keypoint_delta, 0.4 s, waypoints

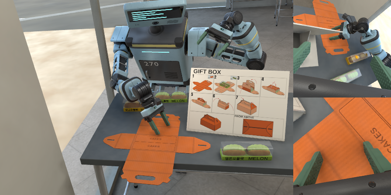R 15 715 1009, 41 85 -33, -62 0 -78, 75. L 274 400 1216, -68 50 -54, -72 -35 60, 110. Base. Camera 732, -4 47 88, 100 9 0

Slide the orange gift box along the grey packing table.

R525502507504500503498500496 L500500500
